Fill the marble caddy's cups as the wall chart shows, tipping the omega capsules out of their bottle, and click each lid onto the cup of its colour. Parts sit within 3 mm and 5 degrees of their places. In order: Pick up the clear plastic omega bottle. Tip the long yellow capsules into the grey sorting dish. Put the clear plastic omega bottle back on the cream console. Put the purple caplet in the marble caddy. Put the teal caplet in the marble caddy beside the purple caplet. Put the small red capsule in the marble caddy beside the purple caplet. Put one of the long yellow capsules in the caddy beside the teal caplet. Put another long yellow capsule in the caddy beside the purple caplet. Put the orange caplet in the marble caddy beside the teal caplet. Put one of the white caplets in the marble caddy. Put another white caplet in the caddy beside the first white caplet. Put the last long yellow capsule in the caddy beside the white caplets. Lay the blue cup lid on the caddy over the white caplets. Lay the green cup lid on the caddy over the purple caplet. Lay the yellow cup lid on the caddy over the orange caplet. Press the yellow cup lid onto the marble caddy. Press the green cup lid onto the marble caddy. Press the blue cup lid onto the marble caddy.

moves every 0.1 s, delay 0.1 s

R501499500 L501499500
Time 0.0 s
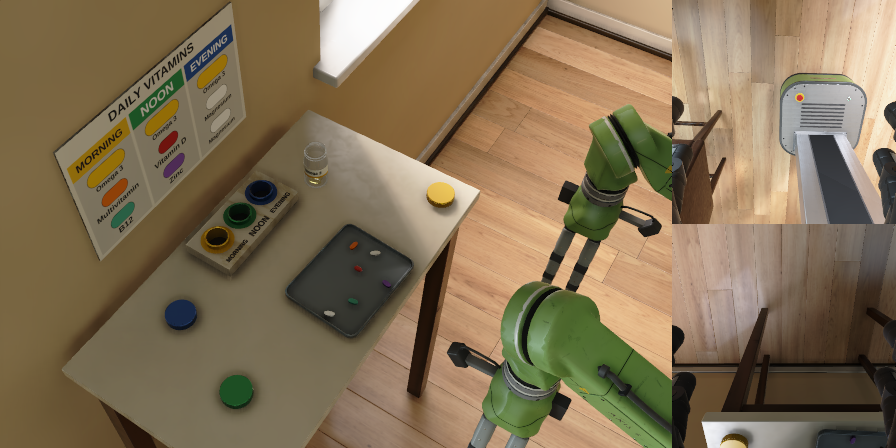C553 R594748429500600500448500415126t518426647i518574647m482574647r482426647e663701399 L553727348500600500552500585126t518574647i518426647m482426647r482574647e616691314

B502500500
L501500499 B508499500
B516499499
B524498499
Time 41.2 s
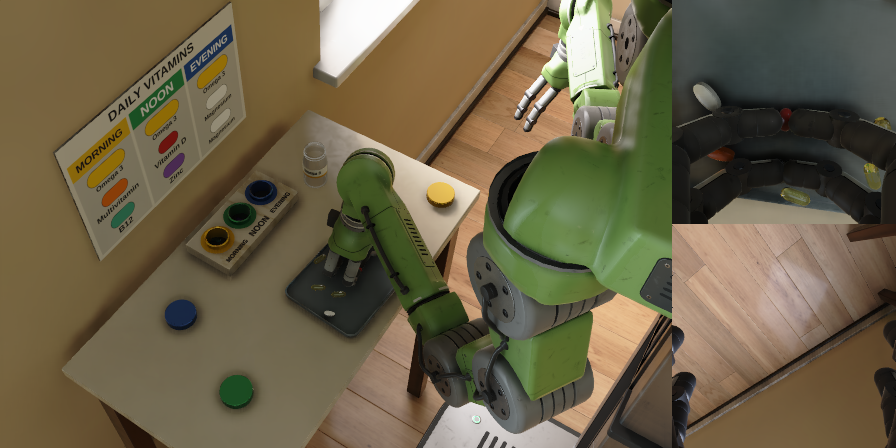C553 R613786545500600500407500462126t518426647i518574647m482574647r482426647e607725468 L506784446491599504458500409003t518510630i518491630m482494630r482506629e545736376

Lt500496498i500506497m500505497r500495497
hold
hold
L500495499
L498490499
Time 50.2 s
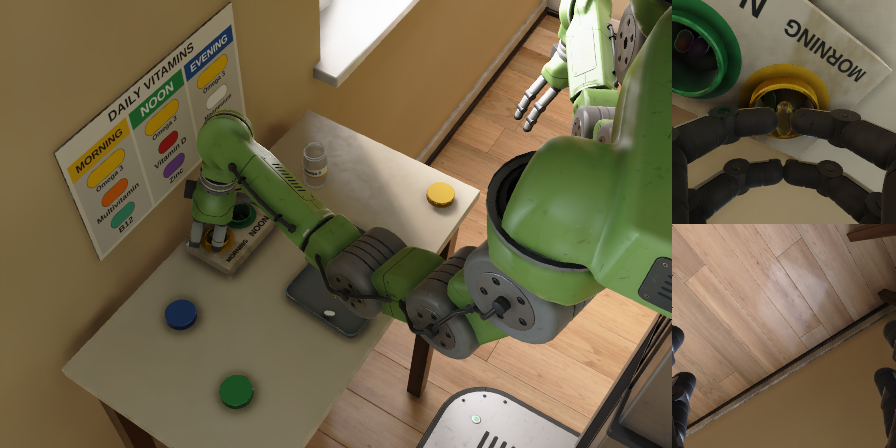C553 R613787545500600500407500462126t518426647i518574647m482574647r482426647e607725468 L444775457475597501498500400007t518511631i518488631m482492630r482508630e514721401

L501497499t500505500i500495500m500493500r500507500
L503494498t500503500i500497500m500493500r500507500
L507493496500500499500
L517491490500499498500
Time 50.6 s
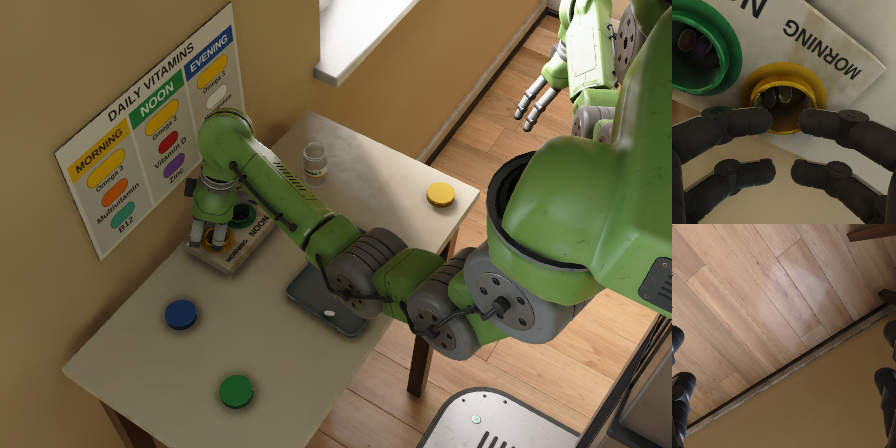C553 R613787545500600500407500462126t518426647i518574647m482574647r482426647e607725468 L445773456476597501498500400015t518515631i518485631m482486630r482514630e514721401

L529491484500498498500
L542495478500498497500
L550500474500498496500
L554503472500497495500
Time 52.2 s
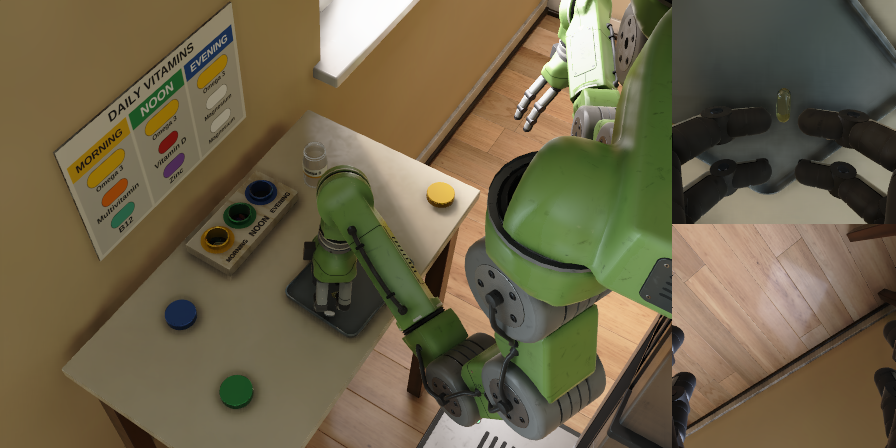C553 R613787545500600500407500462126t518426647i518574647m482574647r482426647e607725468 L497779431490599499508500400015t518515631i518485631m482485630r482515630e547737370

L501510499
L500511499
L500509499
L501505498501500500500
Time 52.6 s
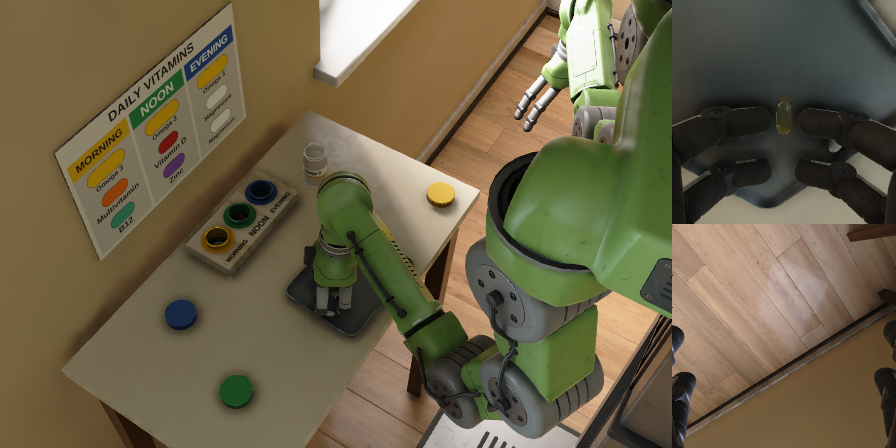C553 R613787545500600500407500462126t518426647i518574647m482574647r482426647e607725468 L498784431490599499508500400015t518515631i518485631m482485630r482515630e547738369

L501502498
hold
hold
Lt500494500i500505500m500505500r500495500
hold
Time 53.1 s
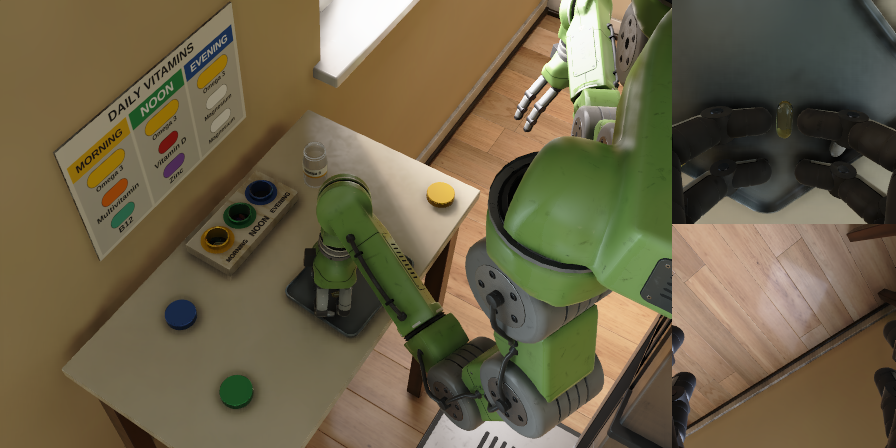C553 R613787545500600500407500462126t518426647i518574647m482574647r482426647e607725468 L498784431490599500508501400014t518515630i518485630m482485630r482515630e547738369

hold
Lt500502500i500499500m500505500r500495500
Lm500505500r500495500
Lr500495500
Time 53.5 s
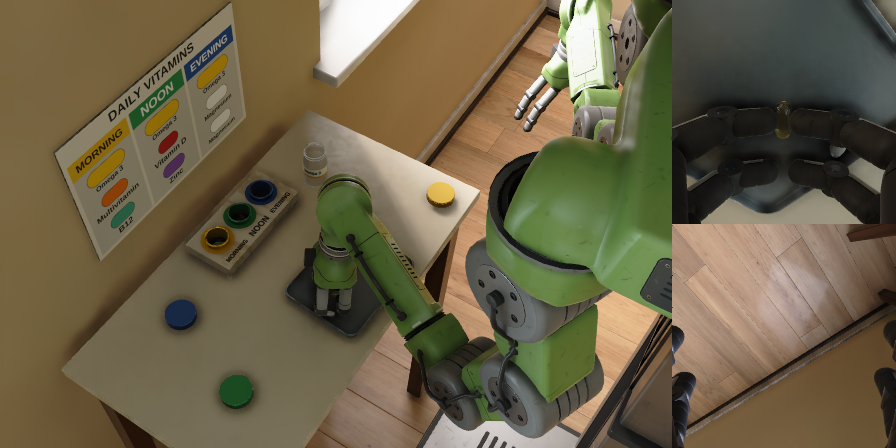C553 R613787545500600500407500462126t518426647i518574647m482574647r482426647e607725468 L498784431490599500508501400007t518511630i518488630m482491630r482509630e547738369

Lt500501501r500498500
Lt500498500i500503499m500503498r500497498
Lt500496499i500507498m500506496r500494496
Lt500494498i500509496m500508495r500492495
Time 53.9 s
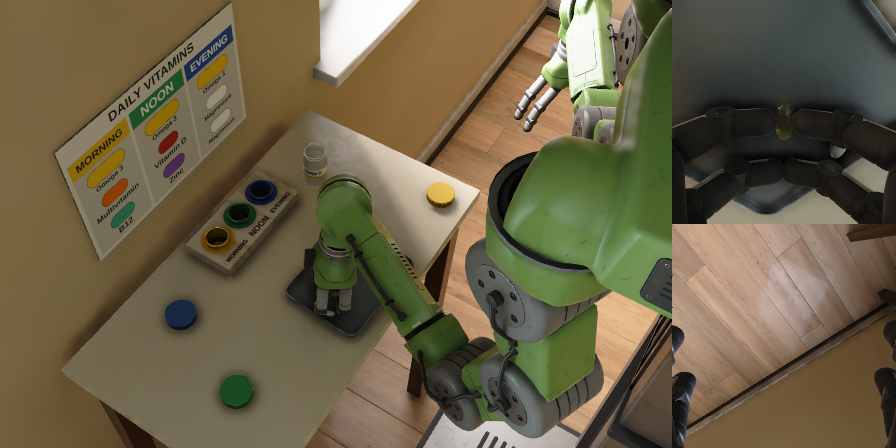C553 R613787545500600500407500462126t518426647i518574647m482574647r482426647e607725468 L498784431490599500508501400007t518511629i518488629m482493630r482507630e547738369

hold
Lt500495498i500508497m500508496r500492496
hold
hold
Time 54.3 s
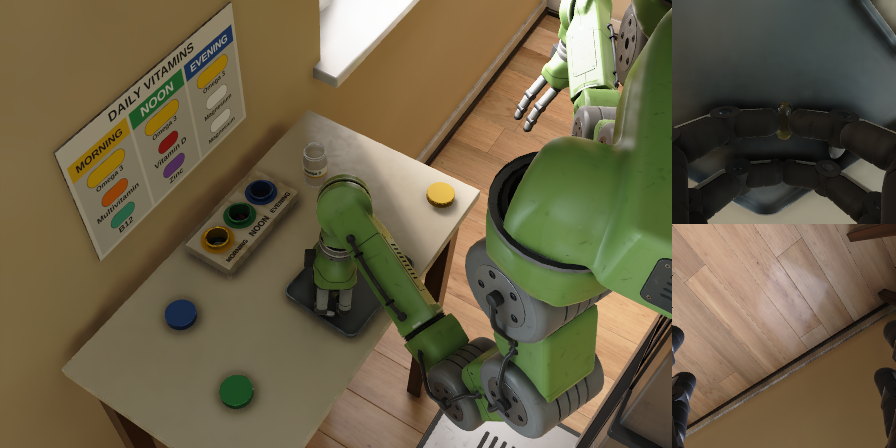C553 R613787545500600500407500462126t518426647i518574647m482574647r482426647e607725468 L498784431490599500508500400004t518510629i518490629m482494630r482506630e547738369

L500495499i500508496
L498490500
L493484506500500501500
L486480512
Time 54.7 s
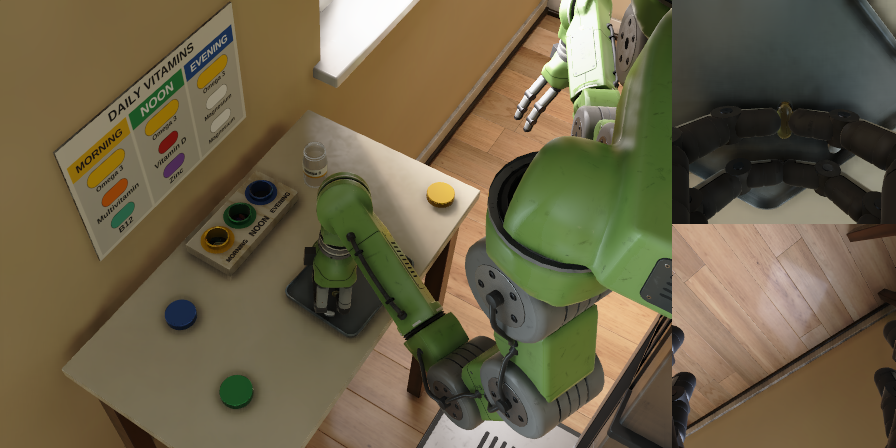C553 R613787545500600500407500462126t518426647i518574647m482574647r482426647e607725468 L497782431490599500508500400004t518510630i518490630m482494630r482506630e546737371

L477481520500500502500
L468483528500500503500
L461487535500500504500
L456490539500500505500
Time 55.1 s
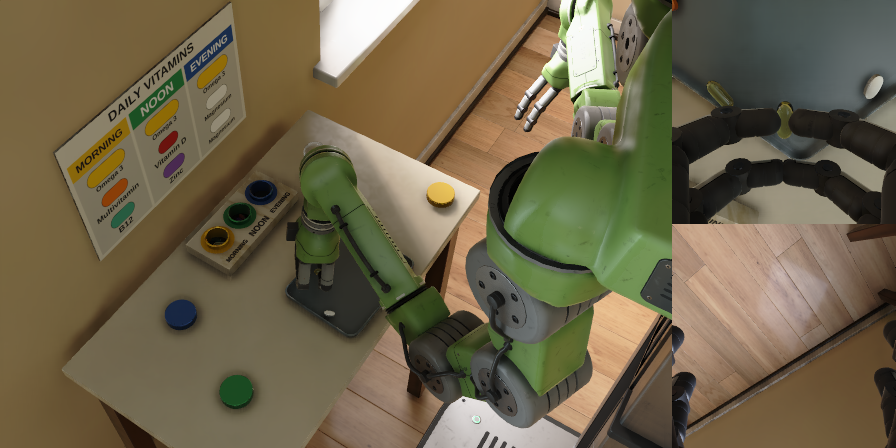C553 R613786545500600500407500462126t518426647i518574647m482574647r482426647e607725468 L486774441487599499508500400004t518510630i518490630m482494630r482506630e536733384

L454493540500501505500
L454493540500501505500
L458495538501500505500
L462497534501500504500
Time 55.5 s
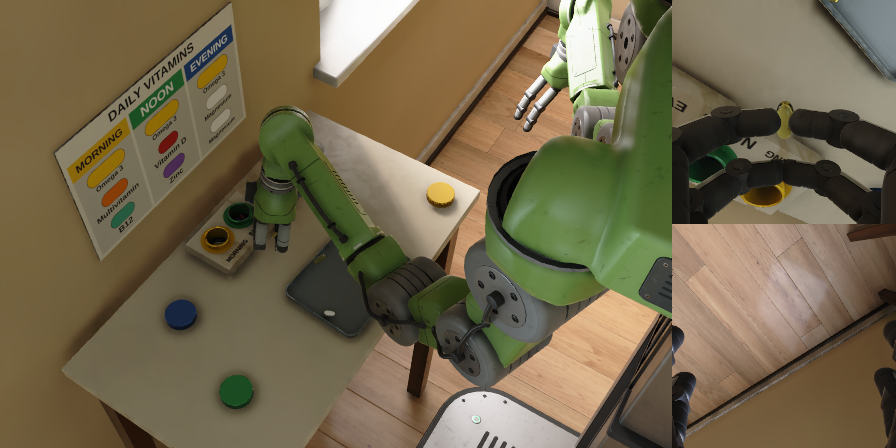C553 R613787545500600500407500462126t518426647i518574647m482574647r482426647e607725468 L467772458481598498507499400004t518510630i518490630m482494630r482506630e523725400

L469502527501500504500
L476506520
L486510512
L493510506
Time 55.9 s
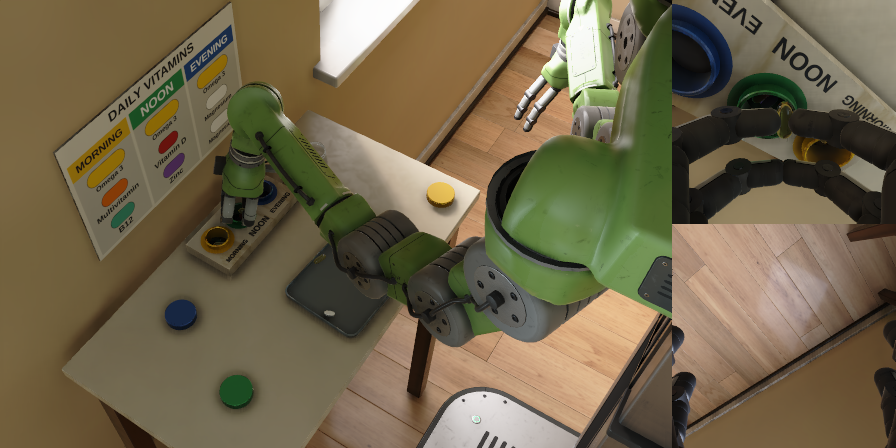C553 R613787545500600500407500462126t518426647i518574647m482574647r482426647e607725468 L454773469477597497508499400004t518510630i518490630m482494630r482506630e516717409

L498507501501500501500
Lt500494497m500509495
L501500498501500501500
hold
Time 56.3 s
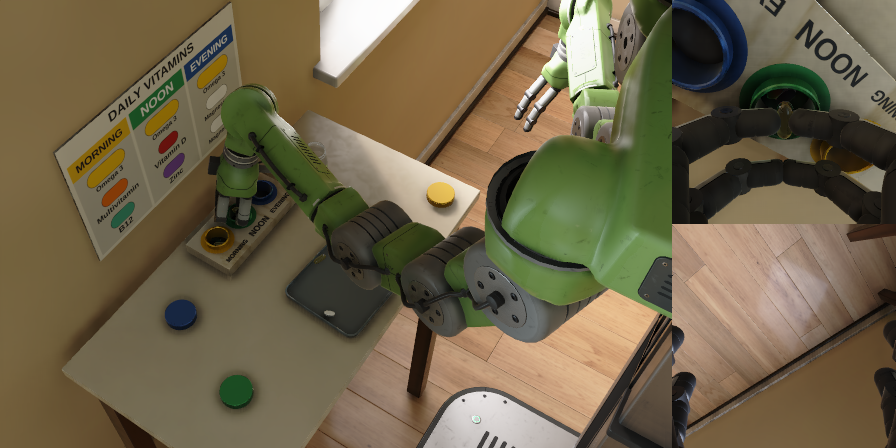C553 R613786545500600500407500462126t518426647i518574647m482574647r482426647e607725468 L453776470476597498508500400004t518510630i518490630m482494630r482506630e515717409

hold
hold
hold
Lt500497499i500505498m500505498r500495498
L501498499t500500499i500501500m500501500r500499500
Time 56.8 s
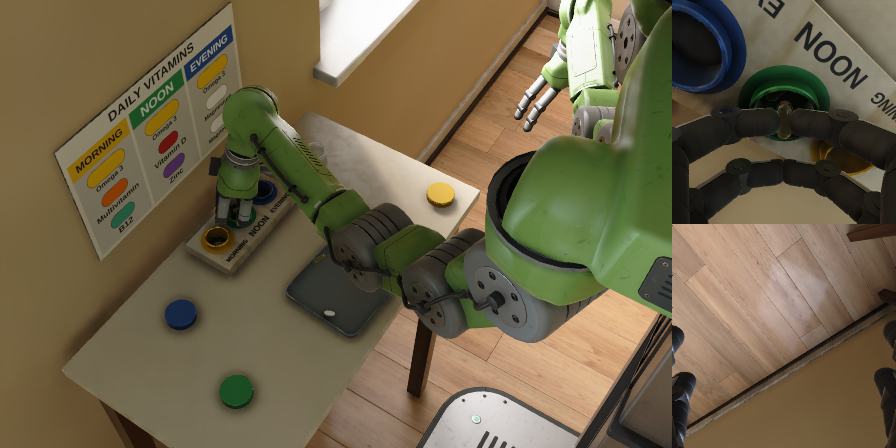C553 R613787545500600500407500462126t518426647i518574647m482574647r482426647e607725468 L453776470476597498508500400003t518509630i518490630m482494630r482506630e516718409

L501497499t500501500i500499500m500499500r500501500
L500497499t500502500i500498500m500498500r500502500
L500497498i500498499m500498499r500502499
L501496498t500503499i500497499m500497499r500503499
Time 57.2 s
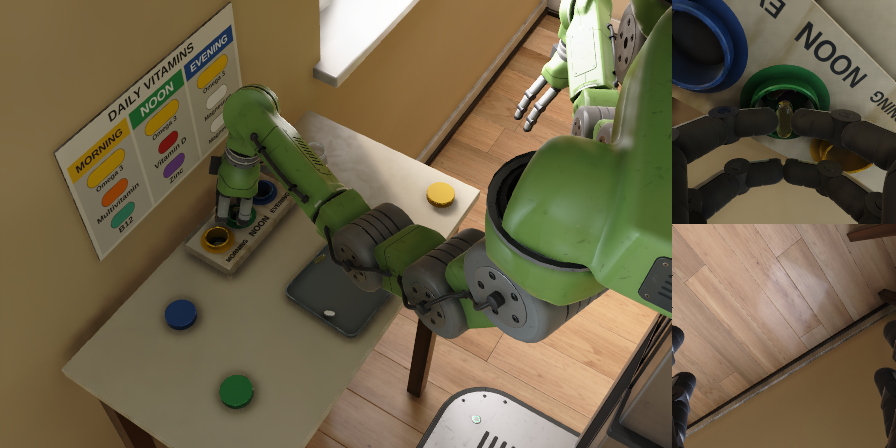C553 R613787545500600500407500462126t518426647i518574647m482574647r482426647e607725468 L453775470476597498508500400007t518511630i518488630m482493631r482507631e516717409

L502495498t500505500i500495500m500493500r500507500
L506493497500499500500t500503500i500497500r500507500
L516491494500495500500i500499501m500495501
L528491490500492499500r500503500
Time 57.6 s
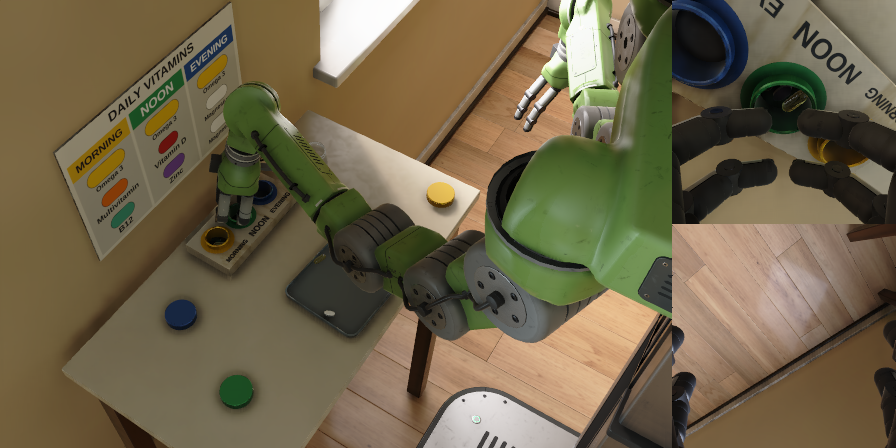C553 R613787545500600500407500462126t518426647i518574647m482574647r482426647e607725468 L455773469476597498509500400015t518516630i518484630m482486630r482514630e518719408

L540494487500489499500
L549498484500486499500m500499500
L554502482499484500500
L555504481499484500500
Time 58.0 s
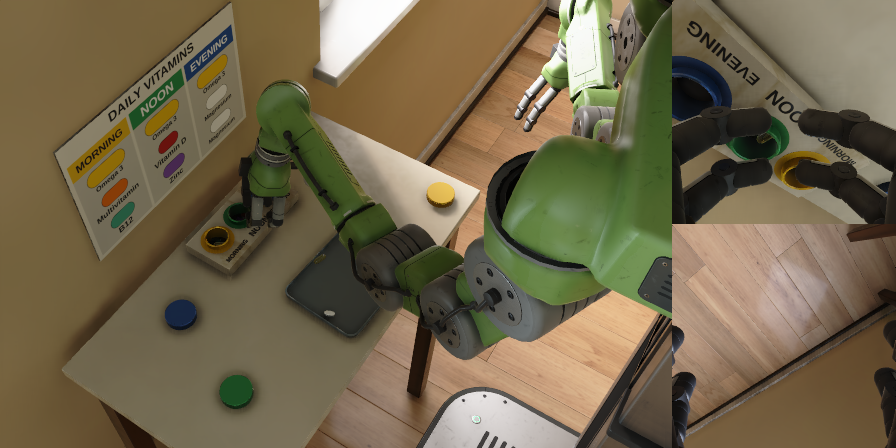C553 R613787545500600500407500462126t518426647i518574647m482574647r482426647e607725468 L472771464477597495526501403015t518515630i518485631m482485631r482516630e528726402

L556506482499484499500
L554507483499484499500
L548509484499485500500
L540511487500488500500
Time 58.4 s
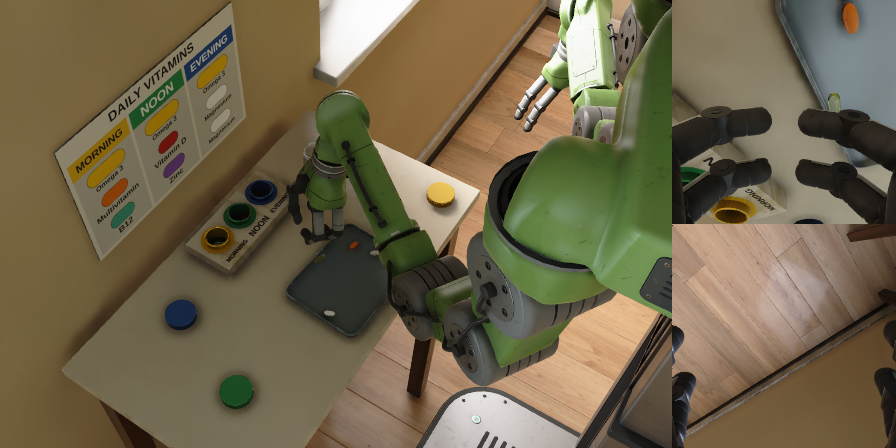C553 R613787545500600500407500462126t518426647i518574647m482574647r482426647e607725468 L495773457478597489547501412015t518515630i518485631m482485631r482516630e539731394

L527513491500492500500
L515513494499495499500
L507509496
hold
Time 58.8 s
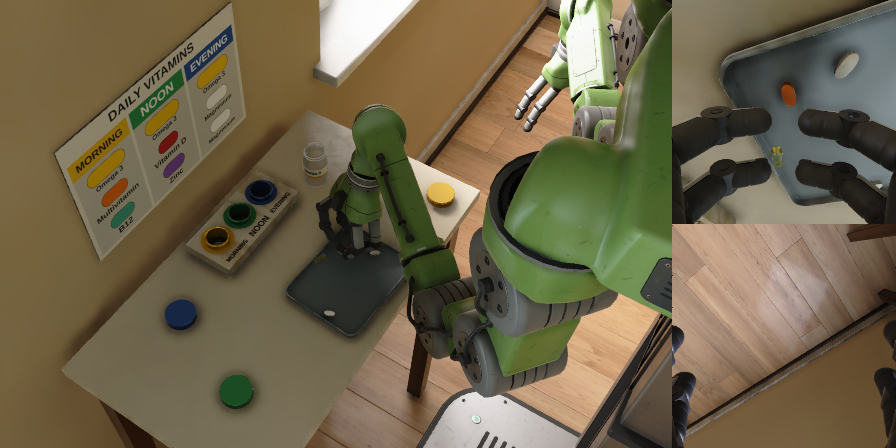C553 R613786545500600500407500462126t518426647i518574647m482574647r482426647e607725468 L505778454480597486556500417015t518515630i518485631m482485631r482516630e542734391

hold
L500499499
L500500499
L500504499
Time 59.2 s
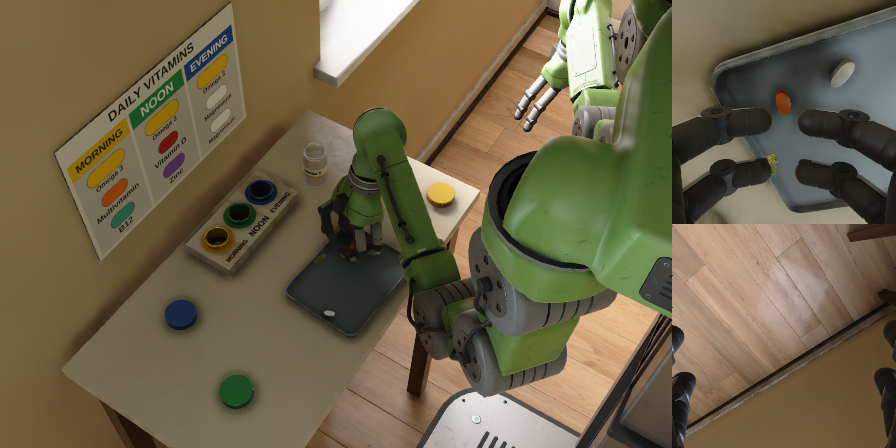C553 R613786545500600500407500462126t518426647i518574647m482574647r482426647e607725468 L505779454480597486556500417015t518515630i518485631m482485631r482516630e542734391

L500508499
L500509499501500501500
L500508499
hold
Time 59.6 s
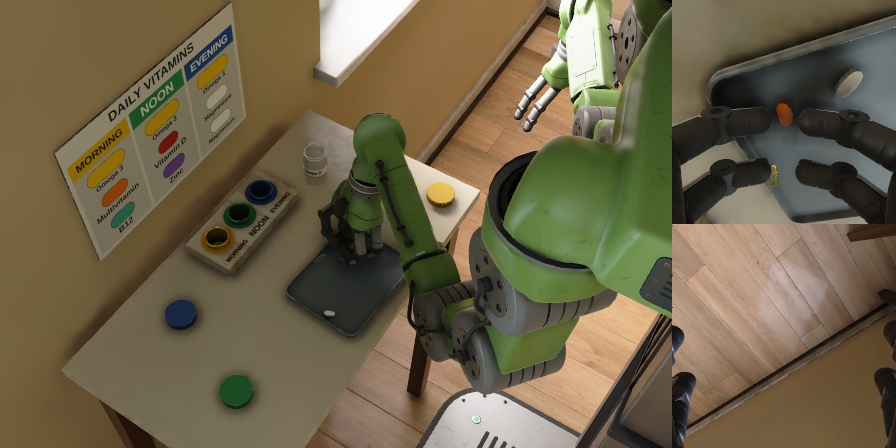C553 R613787545500600500407500462126t518426647i518574647m482574647r482426647e607725468 L505783454479597487556500417015t518515630i518485631m482484631r482516630e542735390

L501501499
Li500499500
hold
Lt500497500i500503500m500503500r500498500
Lt500495500i500505500m500505500r500496500
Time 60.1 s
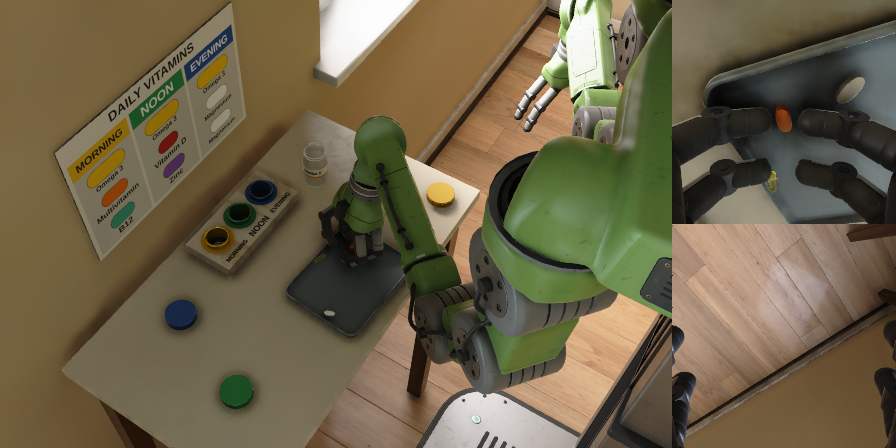C553 R613787545500600500407500462126t518426647i518574647m482574647r482426647e607725468 L505783454479597487556501417014t518515630i518485630m482485631r482516630e542735390

Lm500505500r500496500
Lt500496500i500505500m500505500r500496500
Li500505500m500505500r500496500
Lt500502500i500499500m500505500r500496500
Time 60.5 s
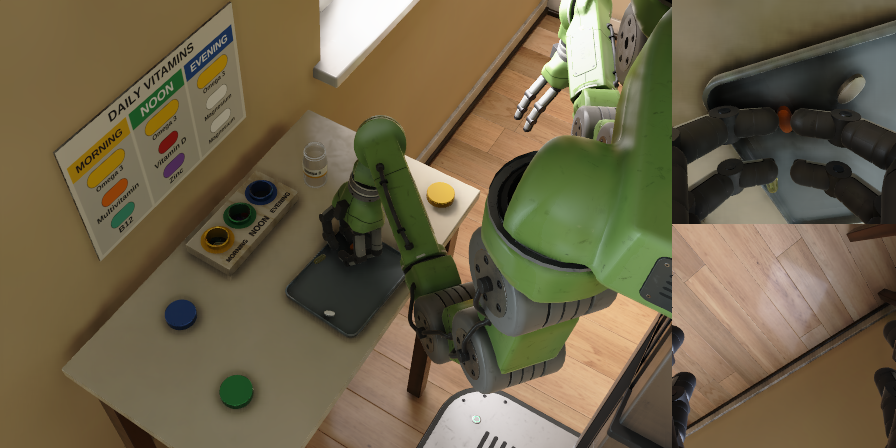C553 R613787545500600500407500462126t518426647i518574647m482574647r482426647e607725468 L505783454479597487556501417006t518511630i518489631m482489631r482512630e542735390

Li500499500m500505500r500496501
Lr500495501
Lt500499500i500501500m500501500r500499500
Lt500497499i500505498m500504497r500497497
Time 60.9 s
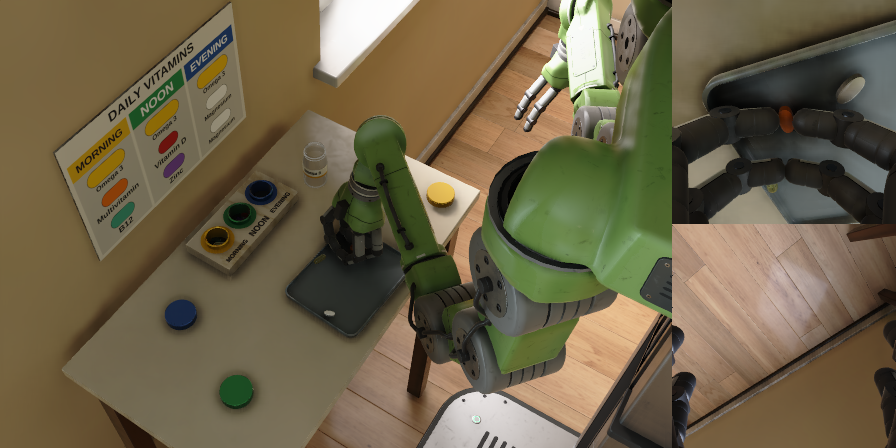C553 R613787545500600500407500462126t518426647i518574647m482574647r482426647e607725468 L505783454479597487556501417007t518512630i518489631m482494631r482508631e542735390

Lt500495498i500507497m500506496r500495496
Lt500497499i500505498m500505497r500496497
Lt500497499
hold
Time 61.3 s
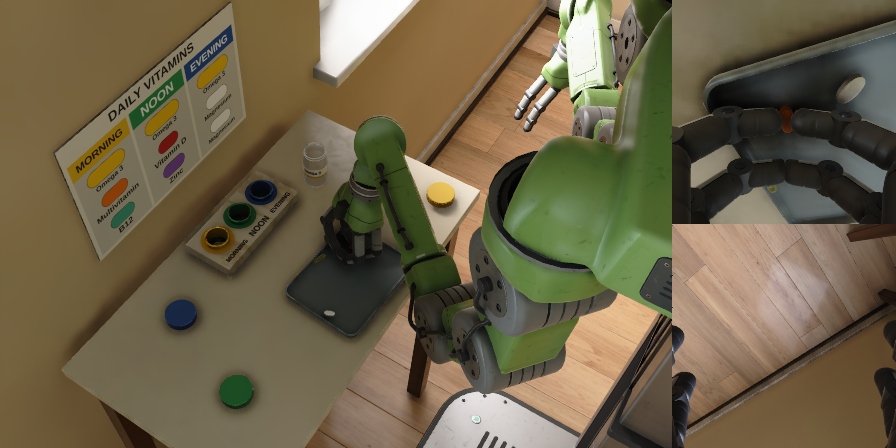C553 R613787545500600500407500462126t518426647i518574647m482574647r482426647e607725468 L505783454479597487556501417004t518511630i518491630m482495630r482507630e542735390

Lr500496498
Li500505498
Lt500496498m500505497
L500499499
L499494499
L498489499i500505497
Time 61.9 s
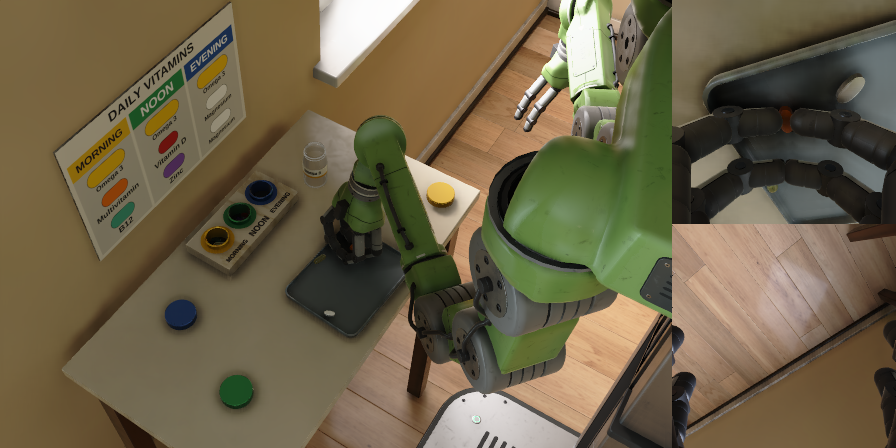C553 R613787545500600500407500462126t518426647i518574647m482574647r482426647e607725468 L505783454479597487556501417004t518511630i518491631m482495630r482507630e542735390

L491484499t500496498i500506496m500506497r500494497
L480481499i500507496
L467482499
L457485499m500507497
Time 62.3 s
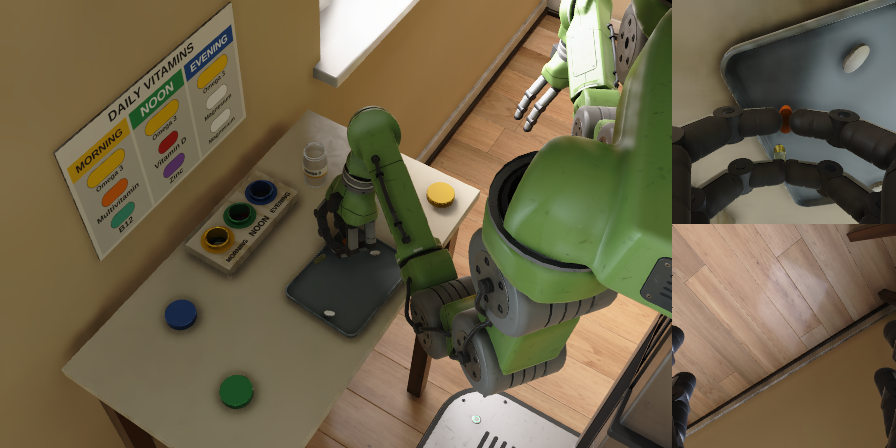C553 R613786545500600500407500462126t518426647i518574647m482574647r482426647e607725468 L499776454479597487556501417003t518510630i518491631m482495630r482507630e539732393

L447488499
L440492499t500495497i500508496m500507496r500493496
L437494499500500500500m500508495r500492496
L438495499i500508495
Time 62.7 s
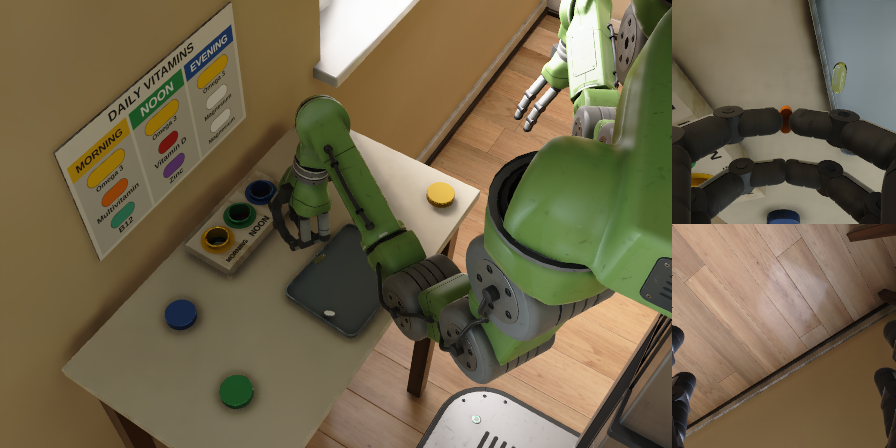C553 R613787545500600500407500462126t518426647i518574647m482574647r482426647e607725468 L476772454480597487556500417003t518510630i518491631m482496630r482507630e527727400

L442496499
L448499499
L458503500
L468507500
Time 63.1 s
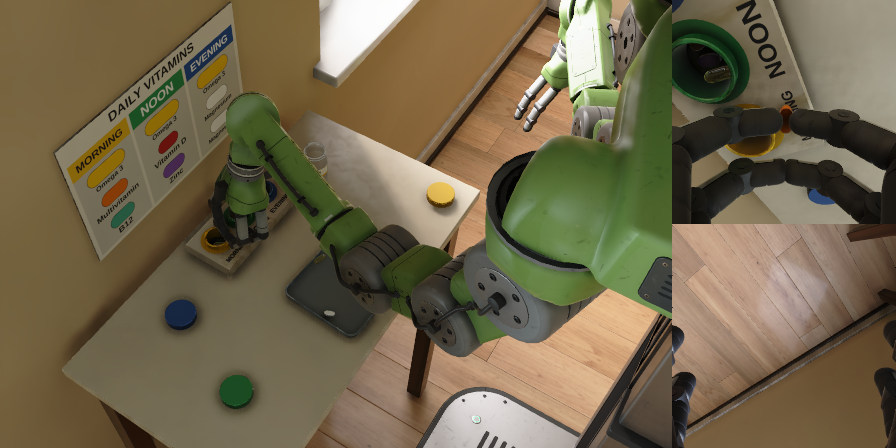C553 R613787545500600500407500462126t518426647i518574647m482574647r482426647e607725468 L453771454481597486556499417003t518510630i518491631m482496630r482507630e514719405

L480510499
L491510499
L498506499
hold
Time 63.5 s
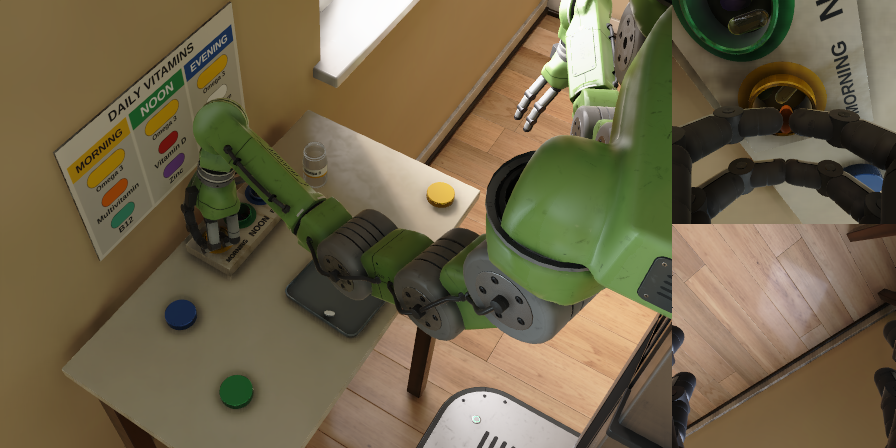C553 R613787545500600500407500462126t518426647i518574647m482574647r482426647e607725468 L445775454480597486556500417003t518510630i518491631m482496630r482507630e511717406

L501500499
hold
Lt500496498i500506497m500506497r500494497
L501498499t500499499i500502499m500502499r500498499
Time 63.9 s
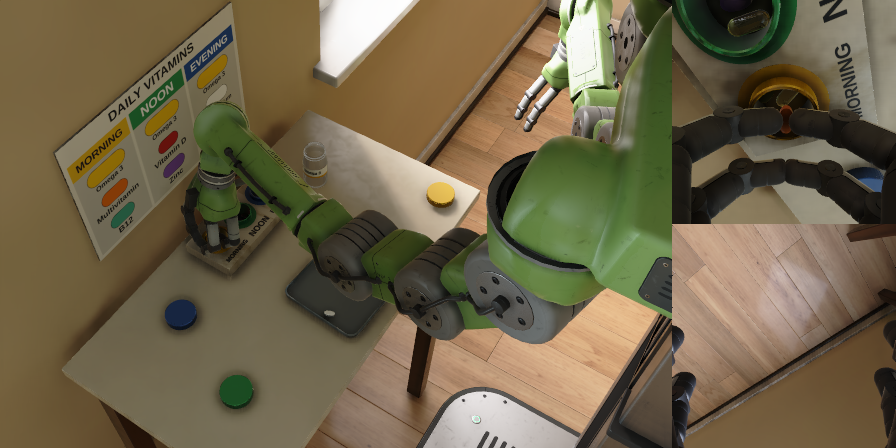C553 R613787545500600500407500462126t518426647i518574647m482574647r482426647e607725468 L445776454480597487556500417003t518510630i518491631m482496630r482507630e511718406

Lt500501500i500499500m500499500r500501500
L500497499t500502500
Lt500503500i500497500m500498500r500502500
L500497498t500506500i500494500m500491500r500506500
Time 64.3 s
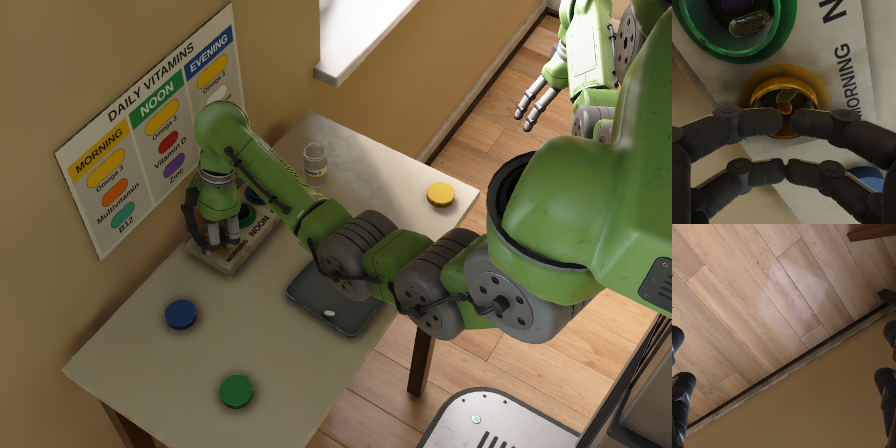C553 R613787545500600500407500462126t518426647i518574647m482574647r482426647e607725468 L445775454480597487556500417005t518511630i518491631m482494631r482509631e511718406

L501497498i500494500m500490500r500507500
L502494498t500503500i500495500
L507493498
L518491498
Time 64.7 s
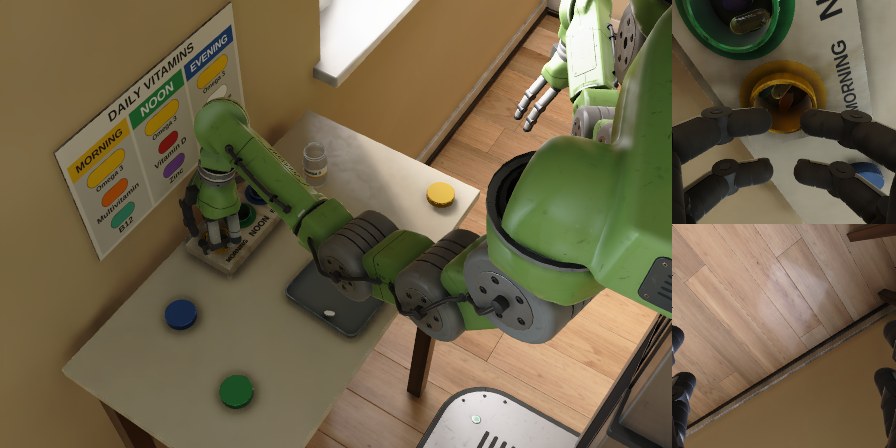C553 R613787545500600500407500462126t518426647i518574647m482574647r482426647e607725468 L446773454480597487556500417016t518517630i518484631m482485631r482515631e512718406

L531490497500501500500
L544493496
L554497495499501500500
L559501494499501500500
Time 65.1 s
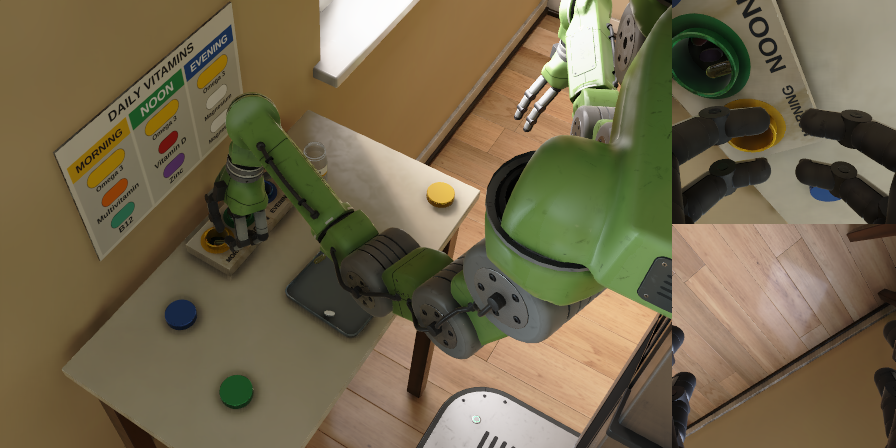C553 R613787545500600500407500462126t518426647i518574647m482574647r482426647e607725468 L463770453479597487555501416017t518517630i518484631m482484631r482516631e522725401

L560503495500502499500
L561505495
L561505495499501499500
L560505495499501499500
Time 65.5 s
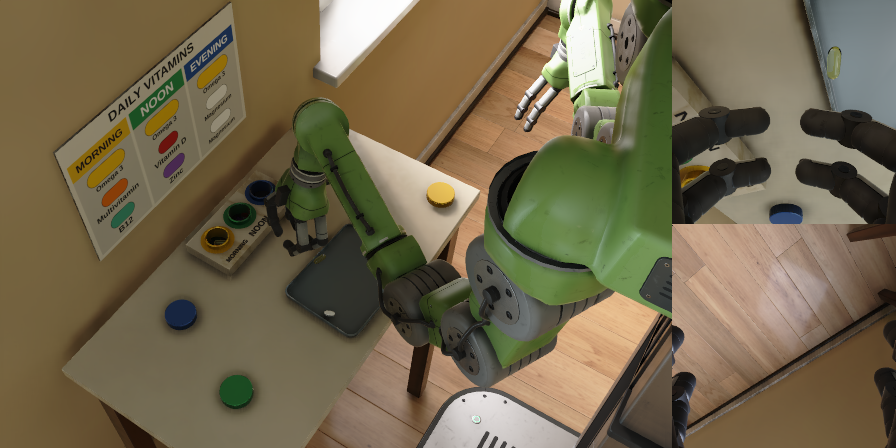C553 R613787545500600500407500462126t518426647i518574647m482574647r482426647e607725468 L488772452479597488553501415017t518517630i518484631m482484631r482516631e536731393

L559506495
L553508495500501499500
L544510496
L530513497500501499500
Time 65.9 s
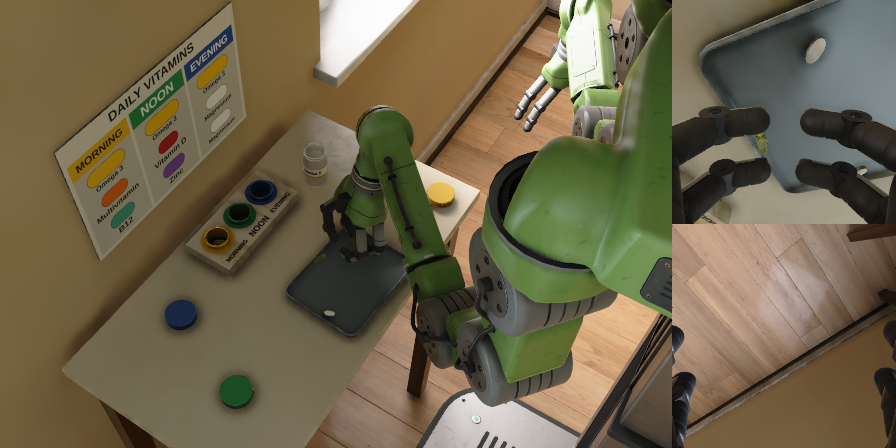C553 R613786545500600500407500462126t518426647i518574647m482574647r482426647e607725468 L510775450479597488551501414017t518517630i518484631m482484631r482516631e545735387

L517514498
L507509499
L502503499500500500500
hold
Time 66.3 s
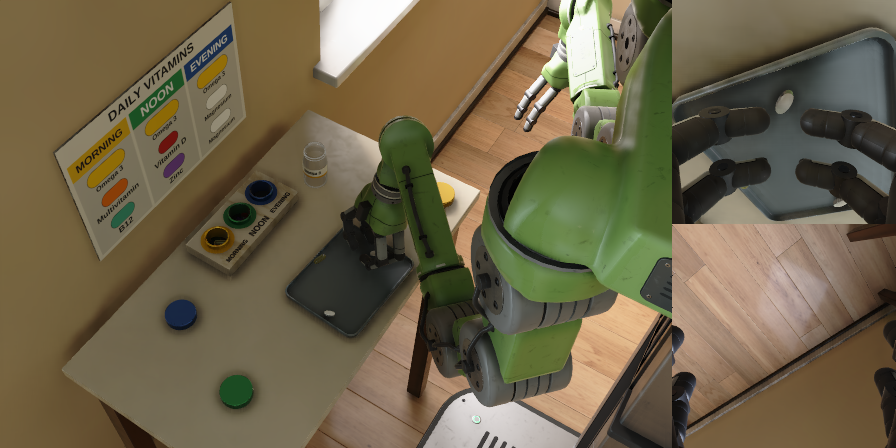C553 R613787545500600500407500462126t518426647i518574647m482574647r482426647e607725468 L514779450479597488551500414017t518517630i518484631m482484631r482516631e546736385

hold
L501500499500502500500
L501502499500505500500
L500505500500506500500
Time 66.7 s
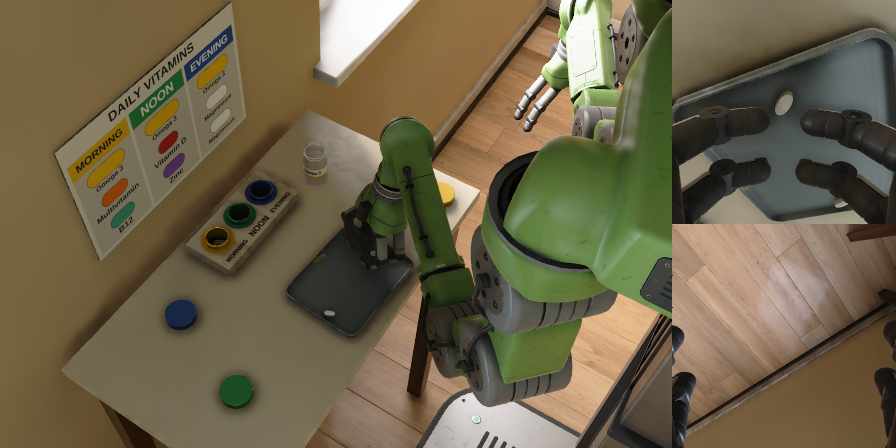C553 R613786545500600500407500462126t518426647i518574647m482574647r482426647e607725468 L514779450479597488548500412017t518517630i518484631m482484631r482516631e546737385

L500507500500506500500
L500507500500504500500
L500507498
L500504498
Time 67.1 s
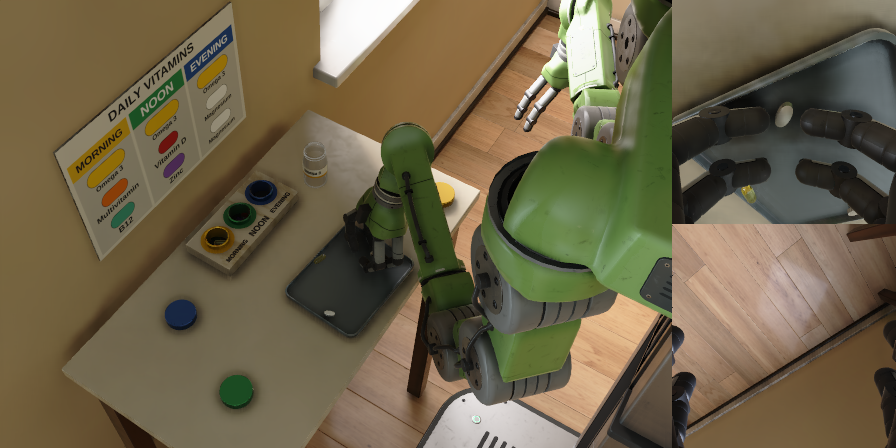C553 R613787545500600500407500462126t518426647i518574647m482574647r482426647e607725468 L514782451478597489543500410017t518517630i518484631m482484631r482516631e547738384

hold
L501500499
hold
Lt500496500i500503500m500503500r500497500
Lt500494500i500505500m500505500r500495500
Lt500494500i500505500m500505500r500495500
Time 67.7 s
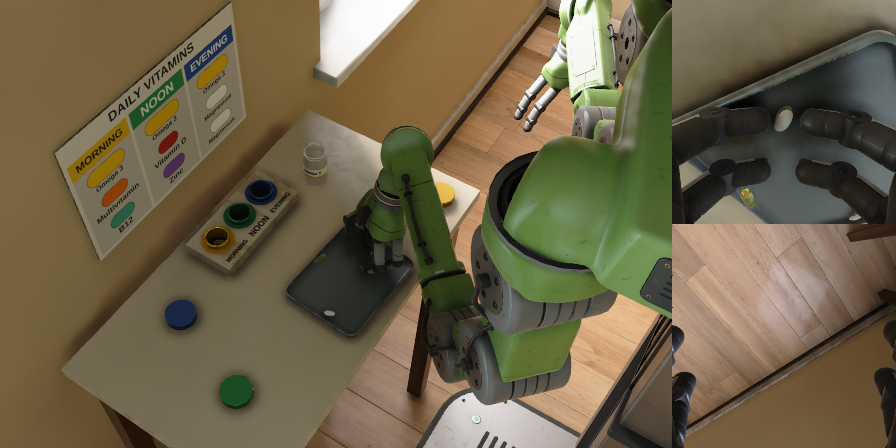C553 R613786545500600500407500462126t518426647i518574647m482574647r482426647e607725468 L514783451478597490543500410014t518515631i518485631m482485631r482515631e547738384

Lt500496500i500505500m500505500r500495500
Lt500497500i500505500m500506500r500495500
Lt500502500i500501500r500495500
Lm500505500r500495500
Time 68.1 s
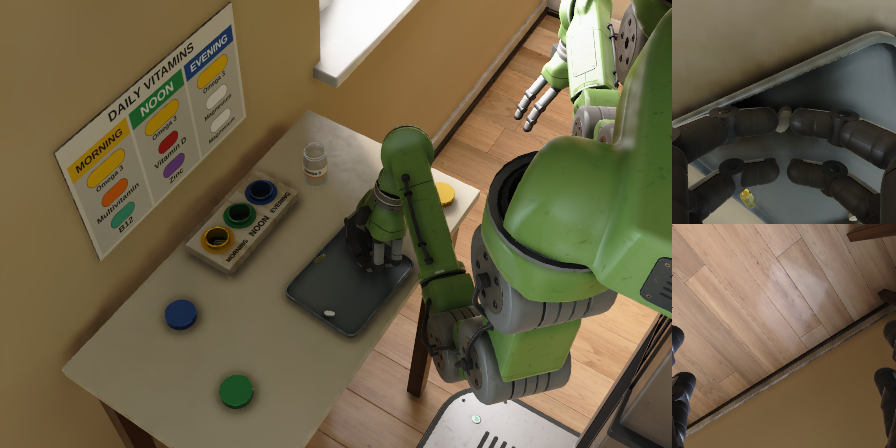C553 R613787545500600500407500462126t518426647i518574647m482574647r482426647e607725468 L514783451478597490543500410005t518510631i518489631m482491631r482509631e547738384

Lt500499499i500504498m500502498r500498498
Lt500496498i500506496m500504496r500496496
Lt500495498i500506497m500504496
Lr500496498
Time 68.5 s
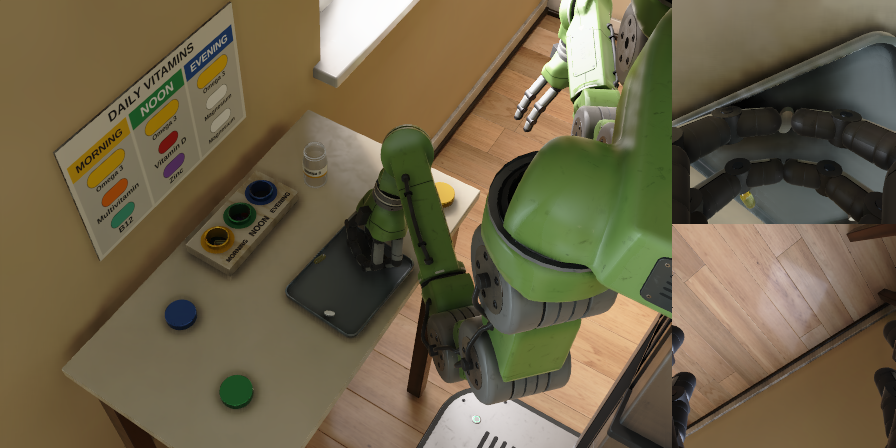C553 R613787545500600500407500462126t518426647i518574647m482574647r482426647e607725468 L514783451478597489543500410004t518511630i518491630m482494630r482506629e547738384

hold
Li500506498m500504498r500496498
Lt500496498i500507497m500505497r500495497
hold
L500499499
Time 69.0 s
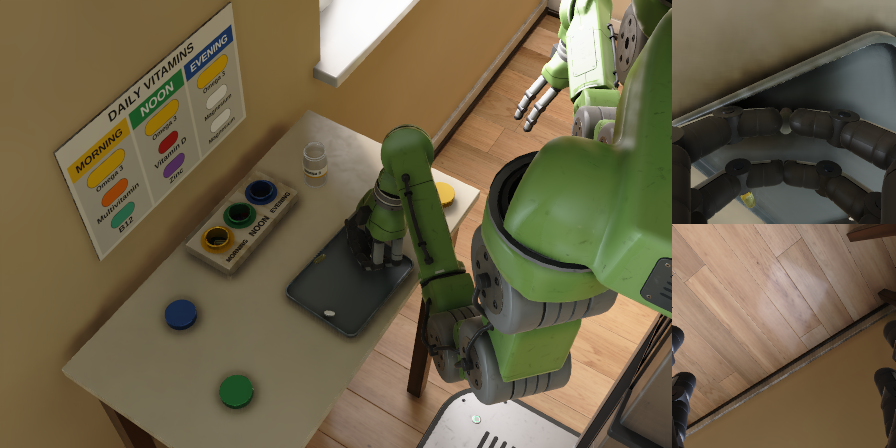C553 R613787545500600500407500462126t518426647i518574647m482574647r482426647e607725468 L514783451478597489543500410003t518510630i518491630m482494629r482506629e547738384

L499495499
L498489500
L491483504500502500500t500494497i500507496m500506497r500494497
L483480510500503500500
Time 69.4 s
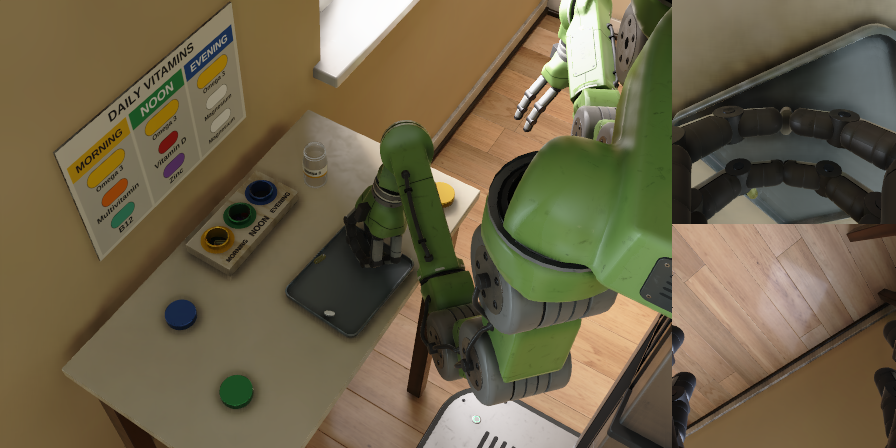C553 R613786545500600500407500462126t518426647i518574647m482574647r482426647e607725468 L513779451478597490542500409003t518510631i518491630m482494629r482506629e546736385

L471482517500504500500
L462486523500505500500
L453489528500507500500
L448492531501508500500
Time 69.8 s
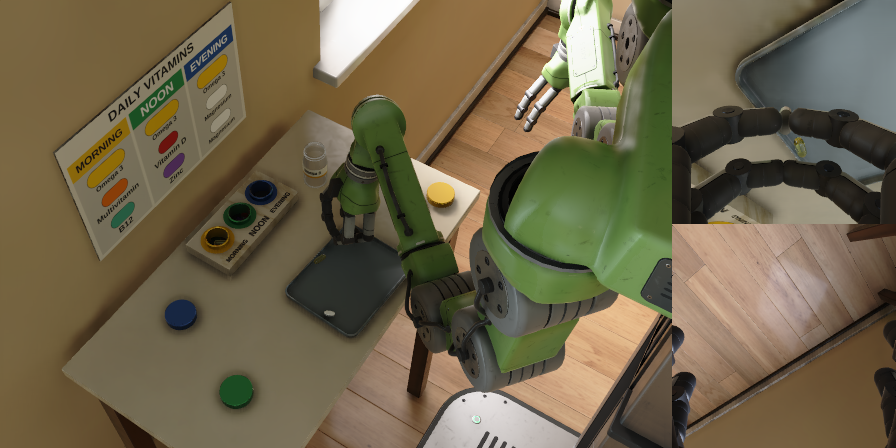C553 R613787545500600500407500462126t518426647i518574647m482574647r482426647e607725468 L498773461478597490535499406003t518510631i518491631m482494629r482506629e539731397

L446493533501508501500
L446494532501508501500
L450496530501508501500
L454499527502507501500
